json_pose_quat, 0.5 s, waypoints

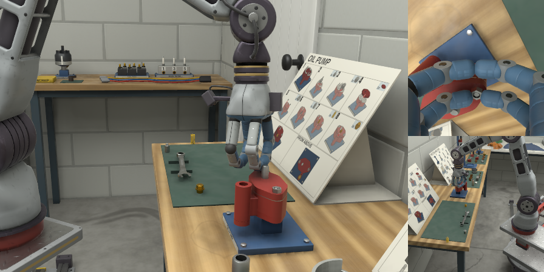R 448 -492 94, -10 -7 -99, 99 4 -10, 0, tips 19 -7 130, 18 6 130, -18 12 130, -18 -12 131. Camera -215 -723 343, 87 42 -26, 44 -90 2
{"arm": {"position": [0.448, -0.492, 0.094], "rotation": [0.010, -0.691, -0.720, 0.061], "gripper": 0.000, "thumb": [0.019, -0.007, 0.130], "index": [0.018, 0.006, 0.130], "middle": [-0.018, 0.012, 0.130], "ring": [-0.018, -0.012, 0.131]}}

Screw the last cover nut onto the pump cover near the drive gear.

{"arm": {"position": [0.463, -0.499, 0.093], "rotation": [-0.019, -0.937, -0.343, 0.057], "thumb": [0.019, -0.006, 0.129], "index": [0.018, 0.004, 0.128], "middle": [-0.018, 0.008, 0.130], "ring": [-0.018, -0.007, 0.129]}}
